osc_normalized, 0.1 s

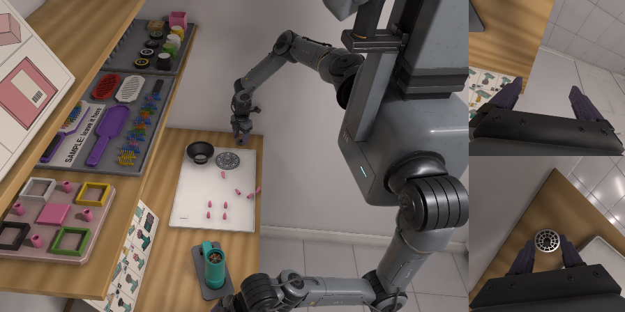R 277 -672 25, -3 -5 -100, -62 79 -2, 50. L 479 302 204, 48 6 -88, -2 100 6, 94. Base. Camera 515 697 1175, -11 -73 -67, -99 12 4

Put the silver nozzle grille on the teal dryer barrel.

[-0.001, 0.001, -0.005, 0.003, 0.005, -0.003, 0.48, 0.000, 0.000, 0.000, 0.000, 0.000, 0.000, -1.00, 0.000, 0.000, 0.000]
